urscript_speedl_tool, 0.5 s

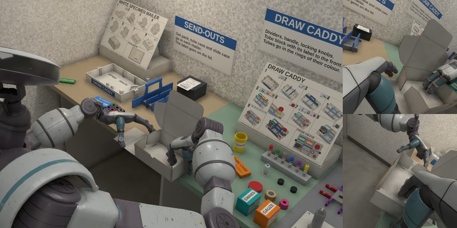R 115 1087 1228, 6 100 -5, -72 8 69, 73, tips 21 11 153, 30 101 154, 6 108 154. L -72 1068 1375, 58 52 -63, -74 2 -67, 119, tips 22 24 147, 30 -140 148, 6 -140 149. Base. Camera 1963, 4 56 83, 100 -7 0

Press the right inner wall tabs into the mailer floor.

speedl(in_tool([0.000, 0.000, 0.000, 0.00, 0.00, 0.00]), a=5) # right
rq_move(94) # right
set_thumb([0.000, 0.000, 0.000]) # right
set_index([0.001, 0.006, 0.002]) # right
set_middle([0.000, -0.006, 0.002]) # right
speedl(in_tool([0.001, -0.009, 0.005, 0.02, 0.00, 0.00]), a=5) # left
rq_move(1) # left
set_thumb([0.000, 0.017, -0.015]) # left
set_index([0.000, -0.014, -0.014]) # left
set_middle([0.000, -0.019, -0.015]) # left
set_base([0.000, 0.000, 0.000])
